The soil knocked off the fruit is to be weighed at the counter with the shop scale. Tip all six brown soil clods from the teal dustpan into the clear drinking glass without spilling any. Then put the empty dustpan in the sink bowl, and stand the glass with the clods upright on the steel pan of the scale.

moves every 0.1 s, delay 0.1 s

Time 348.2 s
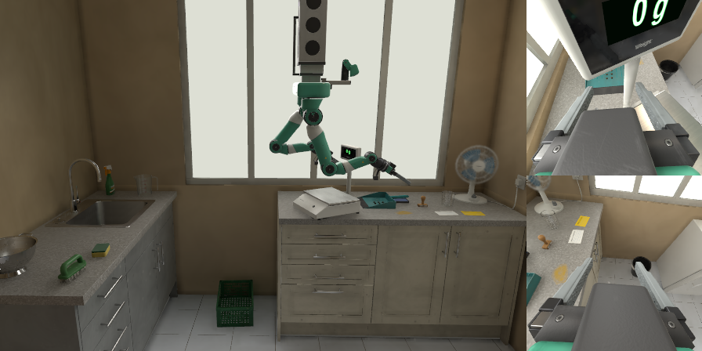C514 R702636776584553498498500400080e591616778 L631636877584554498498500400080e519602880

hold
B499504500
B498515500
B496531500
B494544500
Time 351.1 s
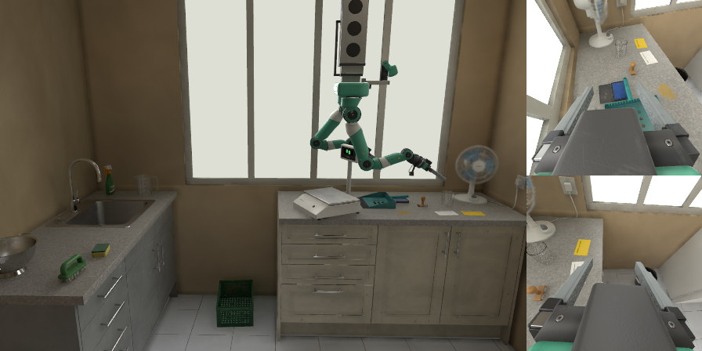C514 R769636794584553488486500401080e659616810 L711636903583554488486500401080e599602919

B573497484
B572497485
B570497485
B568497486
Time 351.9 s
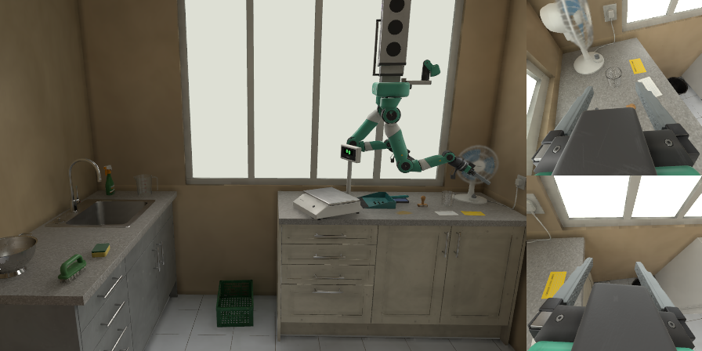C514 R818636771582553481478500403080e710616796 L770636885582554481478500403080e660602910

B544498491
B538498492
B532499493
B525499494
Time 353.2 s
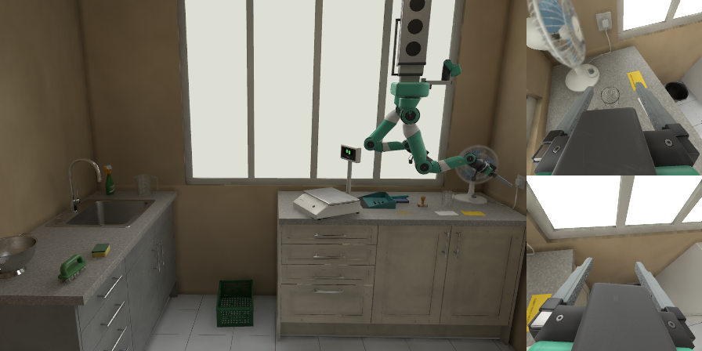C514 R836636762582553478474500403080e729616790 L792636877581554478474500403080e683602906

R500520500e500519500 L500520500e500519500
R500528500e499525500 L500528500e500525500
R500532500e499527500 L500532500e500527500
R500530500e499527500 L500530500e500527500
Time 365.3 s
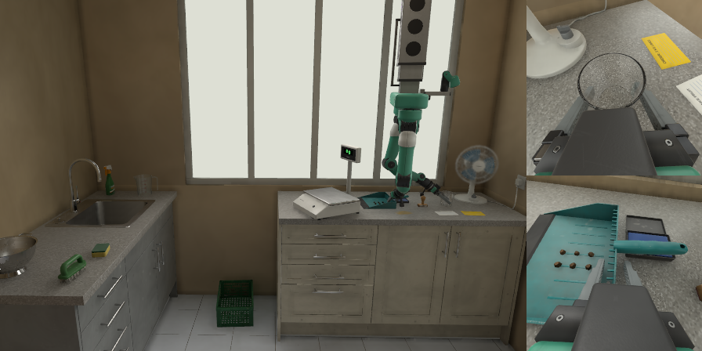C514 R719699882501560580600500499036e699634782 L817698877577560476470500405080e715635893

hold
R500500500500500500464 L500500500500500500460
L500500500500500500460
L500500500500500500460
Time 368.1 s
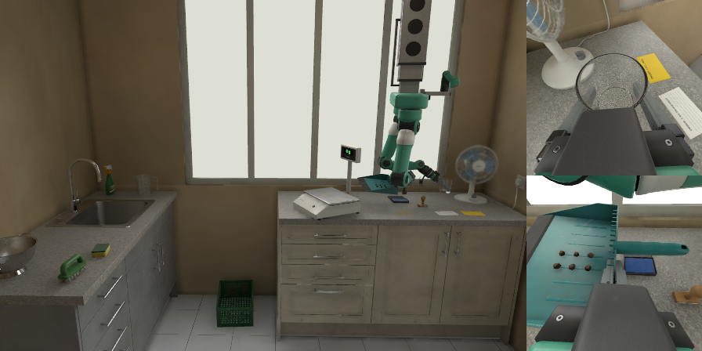C514 R718670876495548587599511500003e688630772 L813675878576560476470500405074e705632893

L500499500
hold
R502500499501501502500
R505500496500503502500 L501500500
R511499491500506501500 L503501500500501500500
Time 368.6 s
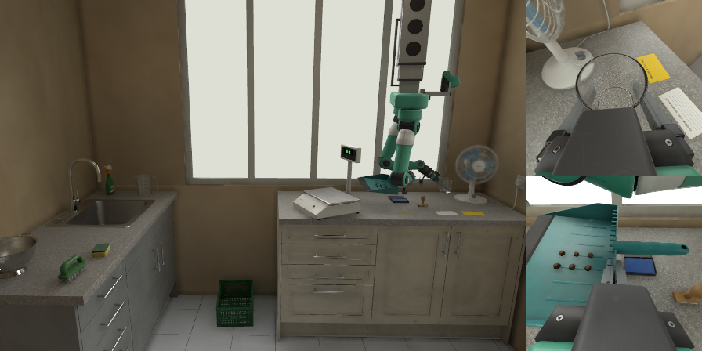C514 R719670876496548588599512499003e688630773 L813675878576560476470500405074e705632893

R518499485499509501500 L505502500500502500500
R527499479498513501500 L506503500500503500500
R534499473498517501500 L507503500500504500500
R537499467497520501500 L509504499500504500500
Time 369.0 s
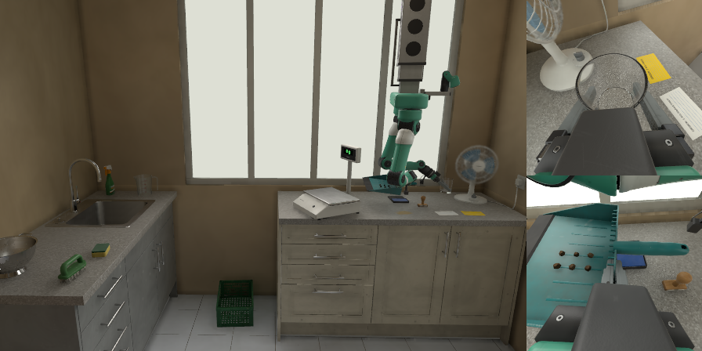C514 R727670870507550586598512485003e682629773 L815676878576560474467500406074e708633892

R538499463497522501500 L510504499500504500500
R536499461497522501500 L510505499500504500500
R534499461497523501500 L510504500500505500500
R532499461497523501500 L510505500500505500500
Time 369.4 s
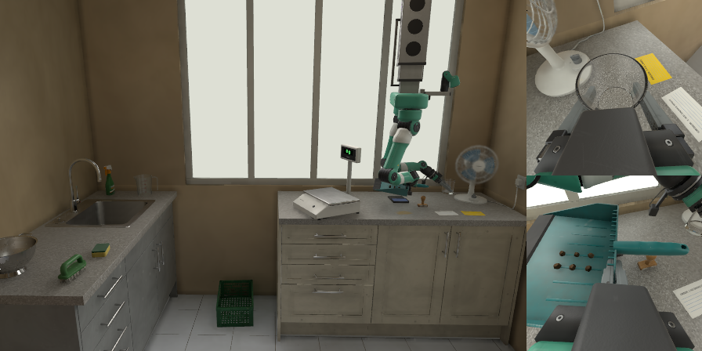C514 R739670857528553580591512461003e671625777 L818678878574560470462500407074e712634891

R529499461497523502500 L510504500500505500500
R526499460498523502500 L510504499500504500500
R524498461498523502500 L510504499500504500500
R524496461499522501500 L509504498500505500500
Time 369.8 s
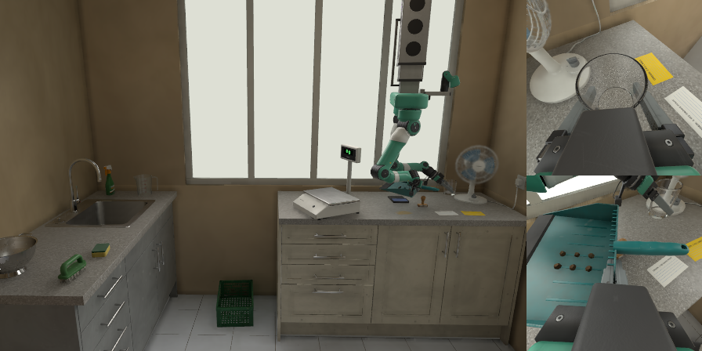C514 R748669844546557568577512438003e663622784 L822679877573560466457500410074e717635891

R525494462501522500500 L509504497500505500500
R529490462503521498500 L508503496500505500500
R532487462505521495500 L507502494500505500500
R536484461506520493500 L506502492500506500500
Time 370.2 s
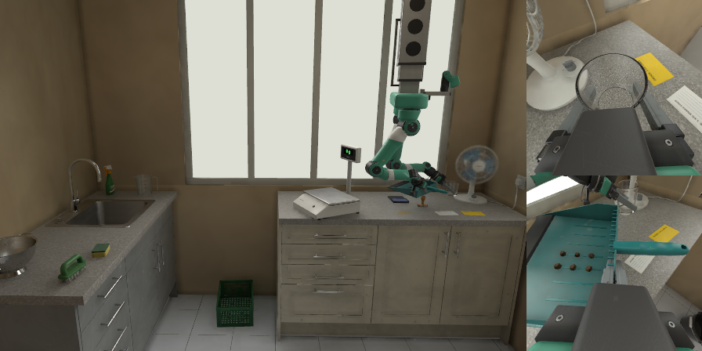C514 R757667831563555556560512421003e659621799 L825681876570560461452500412074e722636892

R538482462507520492500 L506501490500506500500
R538481462507519491500 L505501489500506500500
R537480464506519490500 L505501489500506500500
R535480465506519489500 L504501489500506500500
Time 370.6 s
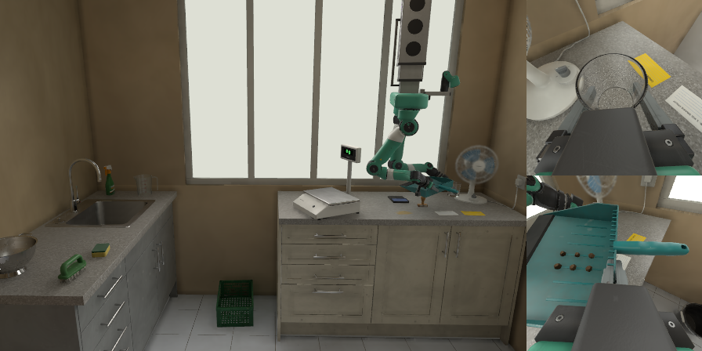C514 R770661819579544543542513410003e665623811 L827681873568560457446500416074e725636892

R534480467506519489500 L504501487500506500500
R535479467505518489500 L502500483500505500500
R538478468505516489500 L500500478500504500500
R541477468504514489500 L496500472500503500500
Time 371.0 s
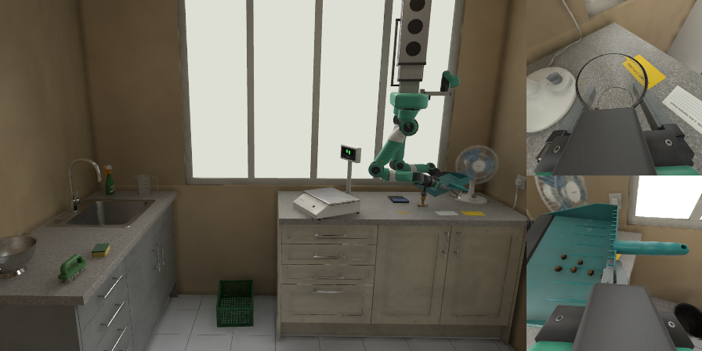C514 R782654807591531527523514404003e668626809 L827682867565560453441500419074e727636893

R545476468504512489500 L493499466500503500500
R548475467504511489500 L490499461500503500500
R551473467504511490500 L488498457
R552473467504510490500 L487498455500502500500
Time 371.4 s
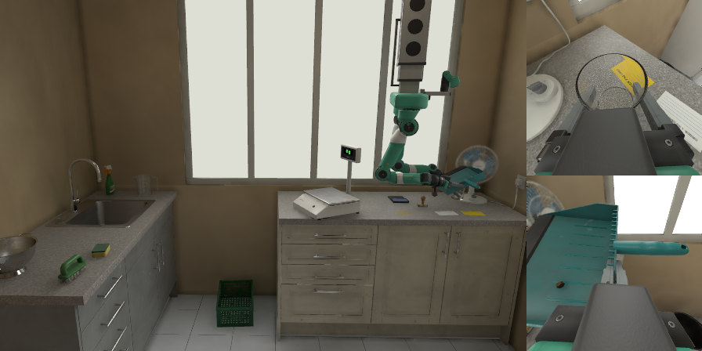C514 R798646796597518515512516402003e680631804 L825682855563560451439500421074e726636893

R552473467503510490500 L487498453499502500500
R551474468503510489500 L487498454499502500500
R550474469502510490500 L487498454499502500500
R546476473501509491500 L488498458
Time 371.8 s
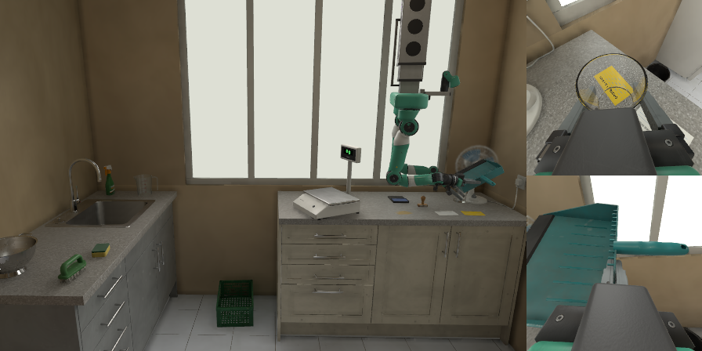C514 R815638785600506503502519402003e695635799 L820681839563560450438500422074e727636895

R540479476499507493500 L490497463500502500500
R531484481497505495500 L492497471
R522488486494503497500 L494496479
R514492491492502500500 L496496487
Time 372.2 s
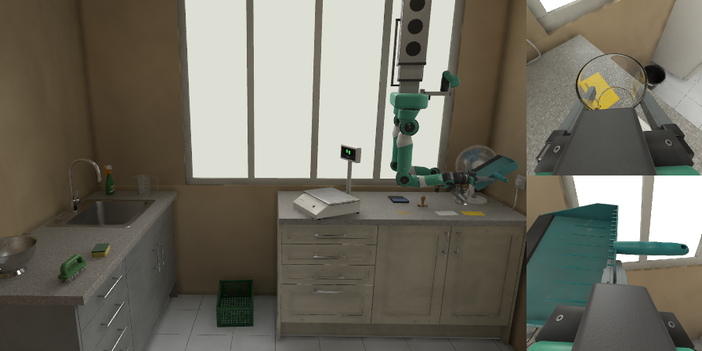C514 R827632778600499496496515401003e706636796 L817681828562560449436500423074e729636894

R507496496490501503500 L498495494
R503499499489500504500 L499495498
R501500501488500504500 L500495500
R500500501489500503500 L500496500
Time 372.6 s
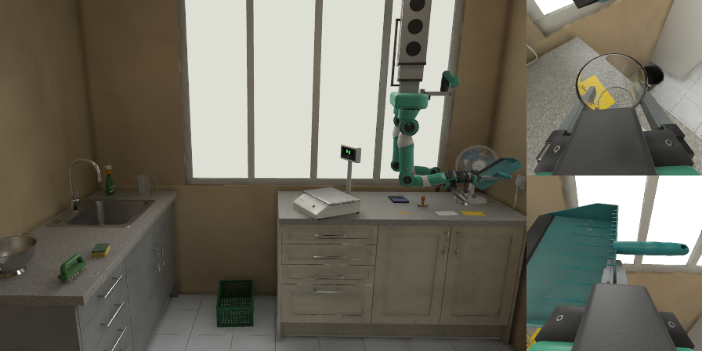C514 R829631777600503495495502400003e708636795 L817679827562560449436500423074e729636894

R500500501491500502500 L500496500
R500500501493500502500
R500501501495500501500
L500498500
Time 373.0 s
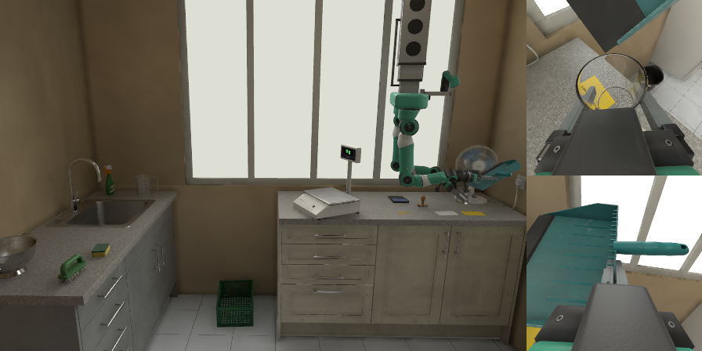C514 R829631777600506495495491401003e709636795 L817678827562560449436500423074e729636894

R501500501499500500500
hold
hold
R500499500
